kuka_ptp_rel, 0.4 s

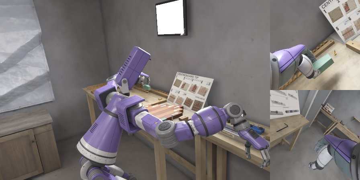R joints 127 98 -77 76 53 -87 57, 331 -743 126, 0 0 -100, 10 -99 0, 46, tips 15 16 125, 20 77 125, 4 77 125, -13 78 122. L joints 134 66 -83 53 95 -72 -19, 593 535 151, 0 0 -100, -100 10 0, 27, tips 15 -26 124, 20 -68 125, 4 -68 125, -13 -69 122. Torso joints 351. Base. Camera -437 -1193 703, 45 85 -28, 87 -49 -10

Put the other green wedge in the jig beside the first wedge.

R: PTP_REL {A1 -0.02, A2 -0.09, A3 -0.01, A4 -0.06, A5 -0.03, A6 -0.01, A7 0.02}
R: GRIP(45.7)
L: PTP_REL {A1 0.55, A2 5.94, A3 -1.44, A4 32.57, A5 -17.61, A6 -2.78, A7 43.20}
L: GRIP(12.8)
